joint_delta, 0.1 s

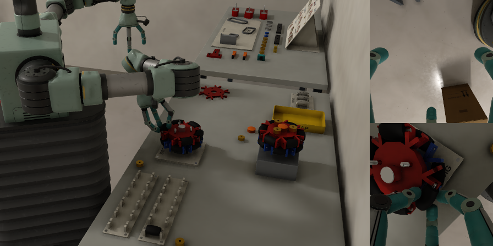R joints 91 6 -101 119 -147 118 103, 402 3 914, 30 -16 -94, -82 46 -35, 22, tips 0 -25 147, 12 9 148, -13 9 148. L joints 111 82 -105 82 -128 118 -140, 397 609 999, 0 0 -100, -16 -99 0, 133, tips 0 75 147, 64 -37 147, -65 -37 146. Torso joints 362. Base. Camera 118 -1229 1651, 25 83 -50, 96 -27 2

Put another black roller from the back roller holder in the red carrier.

R502500499500502498501485t500514495i494492496m506492496 L501500500500499501499501t500500500i500500500m500500500 B500500500
